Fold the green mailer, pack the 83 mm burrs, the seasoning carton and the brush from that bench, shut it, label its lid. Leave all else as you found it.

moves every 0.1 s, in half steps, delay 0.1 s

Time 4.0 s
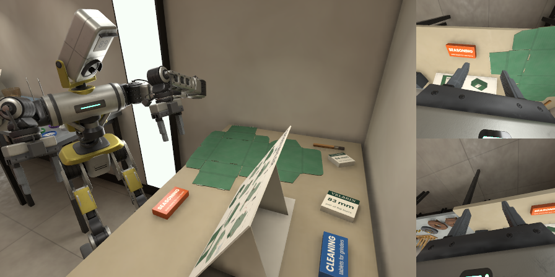C526 R384592383518595475557511582070e303537393 L465587443520595477564505577070e484562517

R475490529527528504500 L479490488505506493500e490466476
R491496513512510501500 L492496494
hold
L500500500500500500500
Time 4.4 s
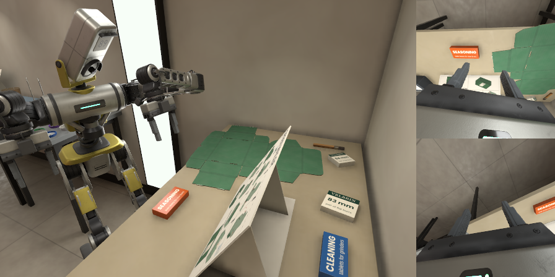C526 R379590388513598488570499571070e300537393 L462585441523595479566500575070e482555512

hold
L500500500 B501500503
B504500511
B508500522
L502502501 B512500534
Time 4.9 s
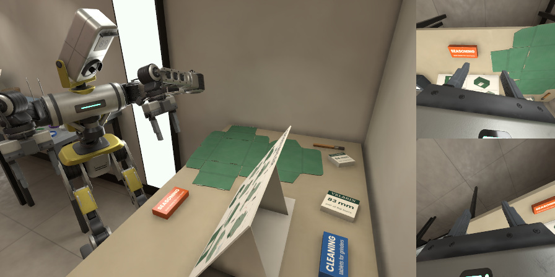C526 R382590387513598488568500573070e302537392 L464585442524595480565500576070e483555513

R503500500 B515501544
B518501553
L502500501 B521501560
B524501566
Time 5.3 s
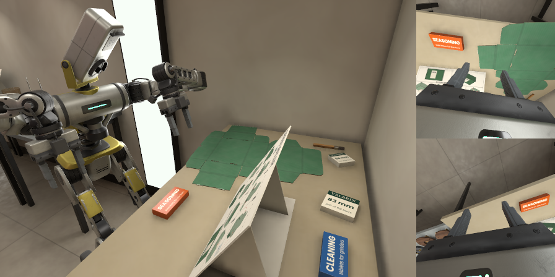C526 R404590386515598490557500582070e321537381 L476585453526595484553500585070e485555525

B525502571
R502500501 B526502575
B527502576
B527502576
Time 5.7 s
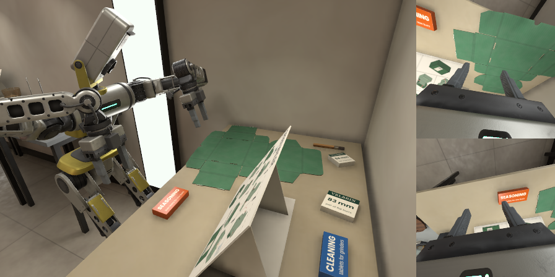C526 R437590392516598494537500593070e357537368 L493585473529595490533500595070e485555544

B526502574
L499500502 B524502570
B522501565
B520501559
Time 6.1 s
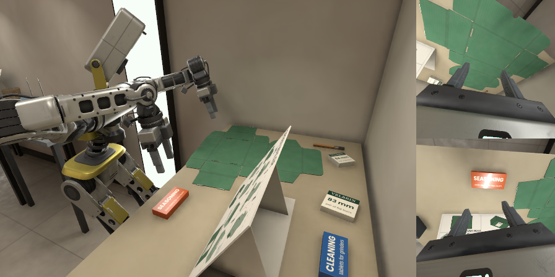C526 R469590404517598498516500599070e397537363 L504585495531595497511500599070e481555563

B518501551
B515501542
R498500499 B511500532
L500500497 B507500521
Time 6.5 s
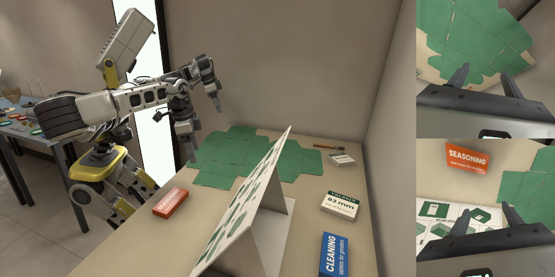C526 R488590416517598500501500600070e424537365 L509585512531595501496500600070e475555576

B503500509
R500500497 B501500499
B502500489
B504500479
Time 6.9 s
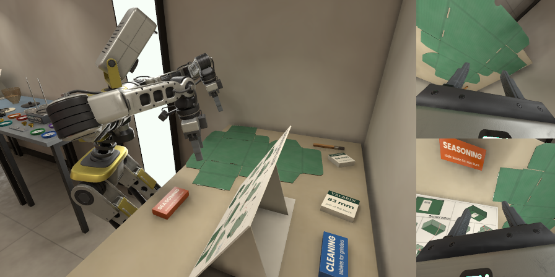C526 R490590417517598501499500600070e431537366 L510585514531595502494500600070e474555579

R500500500 L501500498 B506500469
R498500499 B508500460
B510499452
L501500498 B511499445
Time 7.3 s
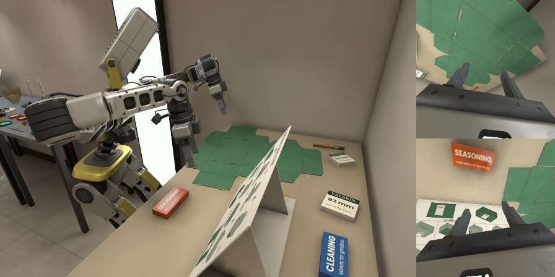C526 R485590407518598499509500600070e422537362 L515585501531595499504500600070e484555571

B512499438
R498500499 B513499433
R498500499500502500500 B514499428
L500500497 B515499425
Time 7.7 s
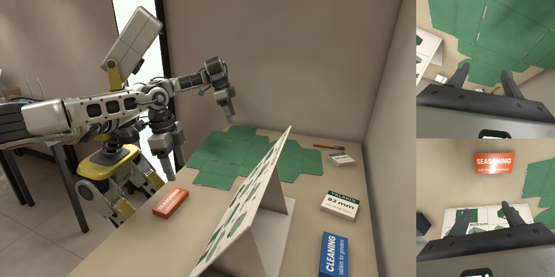C526 R473590390517598495529500596070e403537358 L522585476530595493524500597070e504555551

B515499423
B515499422
B515499422
B515499424
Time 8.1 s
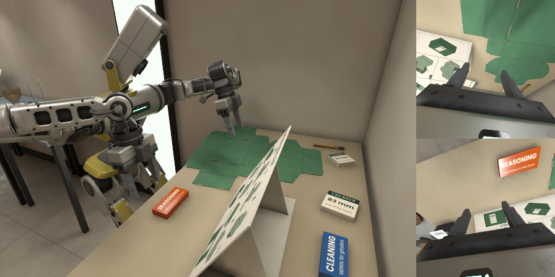C526 R455590372515598491552500586070e380537359 L522585444527595486546500589070e523555522

B515499427
B514499431
B512500436
B511500442
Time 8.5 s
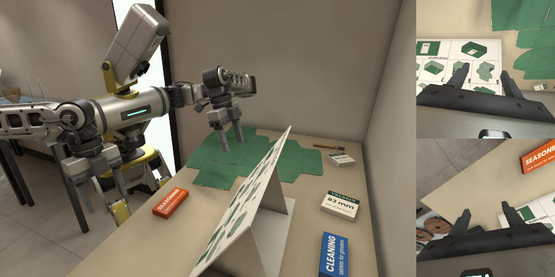C526 R435590361513598488569499572070e358537364 L516585415524595480565500576070e535555490

B510499450
R501500498 L502500501 B508499458
B506500467
R502498501 B505500476
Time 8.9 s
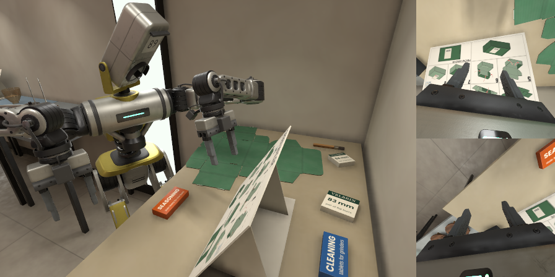C526 R420590355511598486579499561070e343537371 L509585398520595477575500566070e538555467

L502500501 B503500485
R503500500 L502500501
R502500501
hold
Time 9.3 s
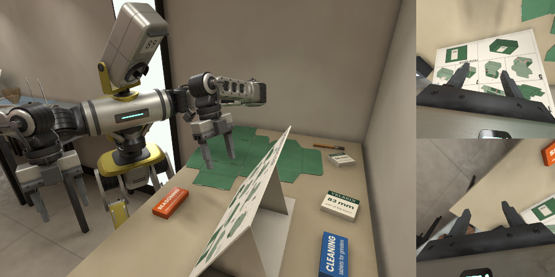C526 R417590354511598486581500558070e339537374 L507585394520595476578500563070e539555460

hold
hold
L507494500500500500540
L540464499499500502500e504470525
L573430497e505458535
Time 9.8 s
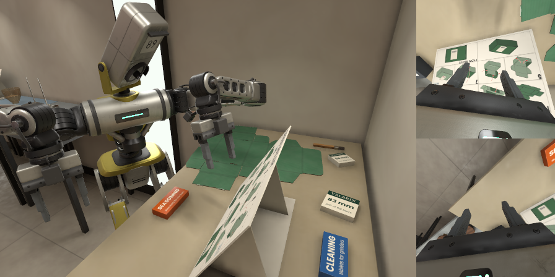C526 R417590355511598486581500558070e340537374 L507585394520595476578500563072e539555461

L592416498498500503500e504468532
L597420497e500462532
L602428501498500503500e497462525
L607436504
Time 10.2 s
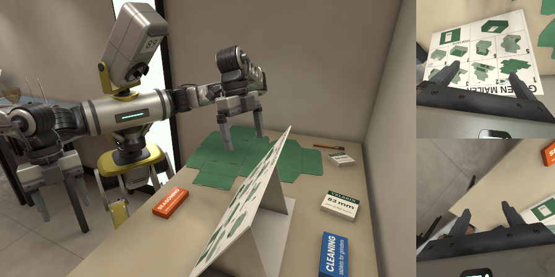C526 R417590355511598486581500558070e340537373 L526568393517595475578502563110e540546468

L615454507499500502500
L618474510497500500500
L619500515497498500500
L618524520497496500500
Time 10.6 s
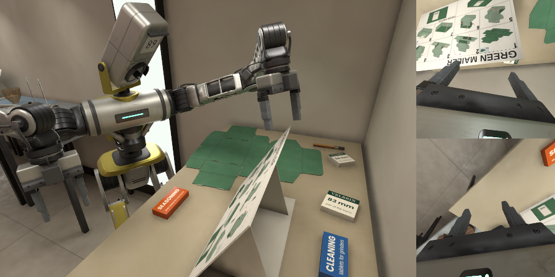C526 R417590355511598486581500558070e340537373 L551557395515595473578505563110e540543471

L613548521498496499500
L605566520498494496500e512526518
L595582518498494496500e512530518
L583594517498494496500e514542512
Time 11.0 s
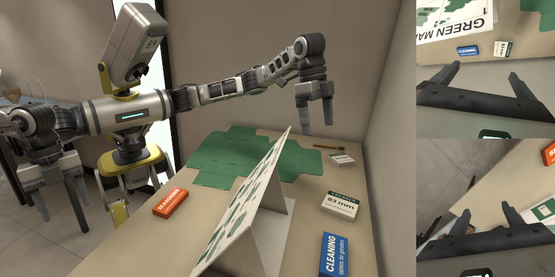C526 R417590355511598486581500558070e340537374 L576567400515595472576507565110e542548473

L574604513499492494500
L566606507499490494500
L556610500499488494500
L544616489499486492500
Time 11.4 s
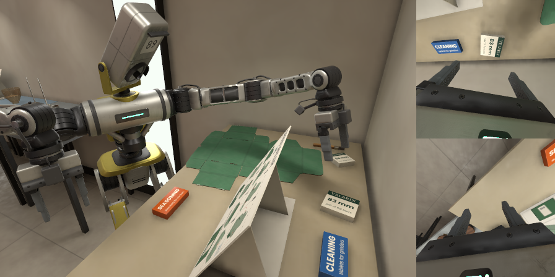C526 R417590355511598486581500558070e340537374 L593589403520594472572505569110e544557475

L528616474498482489500
L515606464498480486500
L506564475
L501520491500496497500
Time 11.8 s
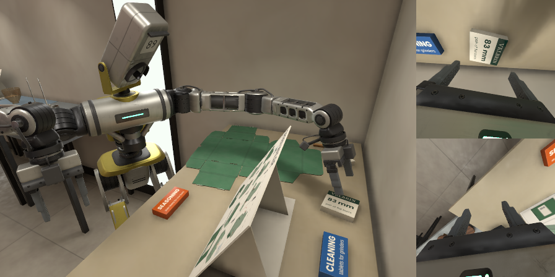C526 R417590355511598486581500558070e340537374 L600614398530592475563501578110e544568472

L500500500
hold
L498506499
L499536502e500508503
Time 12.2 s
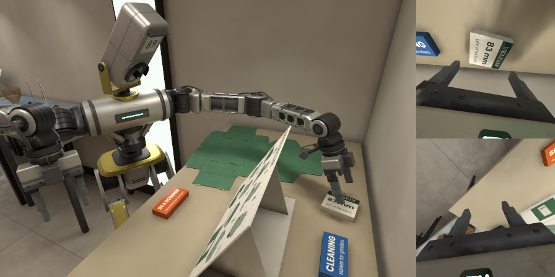C526 R417590355511598486581500558070e340537374 L600617397532591475561500579110e543569471

L499566502500498500495e499518502
L500568500
L498552499
L500528500
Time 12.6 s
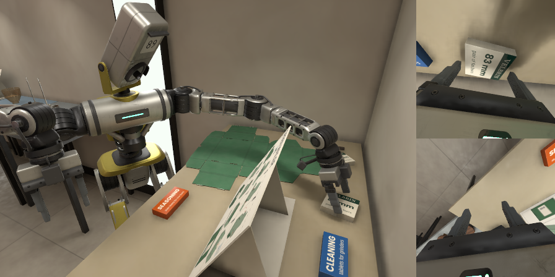C526 R417590355511598486581500558070e340537374 L600628397532591476560500580105e543573471

hold
L500500500
L500500500500500500496
L500500500
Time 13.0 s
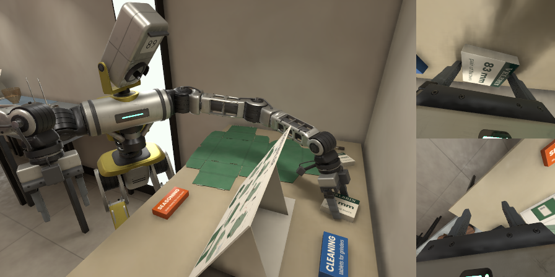C526 R417590355511598486581500558070e340537374 L600632397532591475561500580105e543574470

L500500500500500500496
hold
L500500500500500500496
hold
